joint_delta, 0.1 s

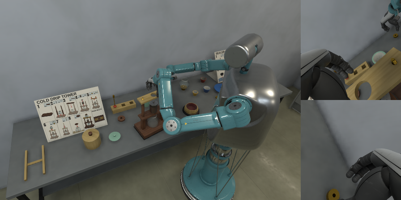R joints 55 40 -60 65 36 -50 46, 619 -363 81, 0 0 -100, 97 -26 0, 47, tips 15 16 124, 21 77 125, 4 78 125. L joints 68 16 -44 100 48 -94 20, 524 41 341, 1 0 -100, -80 60 -1, 72, tips 15 -3 124, 21 -90 126, 4 -90 125. Torso joints 352. Base. Camera 223 960 1104, 25 -71 -65, -94 -35 2

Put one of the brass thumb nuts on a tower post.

R490484502454497540491503t500498499i500502500m500501500 L527530539496539467490502t500501500i500499500m500499500
